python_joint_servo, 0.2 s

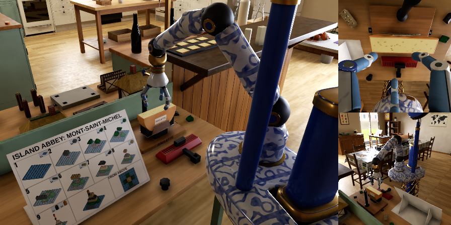R joints -53 33 -28 96 18 56 114, 464 258 996, -1 0 -100, -9 -100 1, 85, tips 0 -51 147, 44 25 147, -44 25 147. Torso joints 574. Base. Camera -546 583 1573, 81 -30 -51, -34 -94 2
arm.servo_j([-0.932, 0.569, -0.495, 1.680, 0.313, 0.981, 1.986])
arm.gripper.move(0.085)
arm.move_thumb(0.000, -0.051, 0.147)
arm.move_index(0.044, 0.025, 0.147)
arm.move_middle(-0.044, 0.025, 0.147)
torso.move(0.574)
base.move(0.000, 0.000, 0.000)

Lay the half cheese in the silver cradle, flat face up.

arm.servo_j([-0.881, 0.578, -0.492, 1.695, 0.322, 0.959, 1.928])
arm.gripper.move(0.076)
arm.move_thumb(0.000, -0.046, 0.147)
arm.move_index(0.040, 0.023, 0.147)
arm.move_middle(-0.040, 0.023, 0.147)
